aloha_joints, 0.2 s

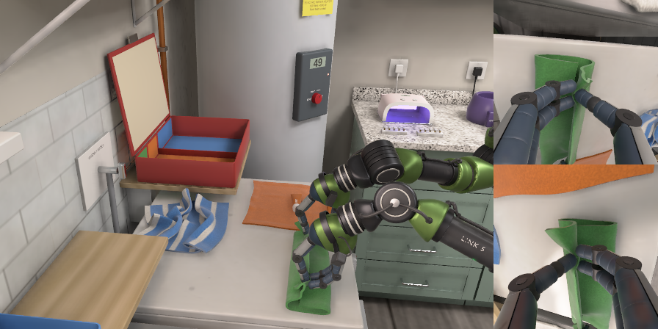R joints -25 -8 114 -28 -53 -149, 515 -83 56, 33 0 -95, -95 1 -33, 0, tips 0 -8 142, 12 9 144, -12 9 145. L joints -24 -8 114 -26 -52 -151, 518 89 57, 33 0 -94, 94 0 33, 0, tips 0 8 143, 12 -8 145, -12 -8 145. Torso joints 670. Base. Camera 561 791 628, 11 -90 -42, -99 -13 1
[-0.416, -0.139, 1.992, -0.449, -0.911, -2.635, 0.00, 0.000, 0.008, 0.143, 0.012, -0.008, 0.145, -0.012, -0.008, 0.145, -0.440, -0.136, 1.987, -0.481, -0.926, -2.594, 0.00, 0.000, -0.008, 0.142, 0.012, 0.009, 0.144, -0.012, 0.009, 0.145, 0.670, 0.000, 0.000, 0.000]

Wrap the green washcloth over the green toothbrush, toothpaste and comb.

[-0.393, -0.086, 1.971, -0.358, -1.034, -2.711, 0.00, 0.000, -0.003, 0.138, 0.012, 0.000, 0.142, -0.012, 0.000, 0.142, -0.412, -0.081, 1.966, -0.380, -1.046, -2.675, 0.00, 0.000, 0.001, 0.138, 0.012, 0.002, 0.142, -0.012, 0.002, 0.142, 0.670, 0.000, 0.000, 0.000]
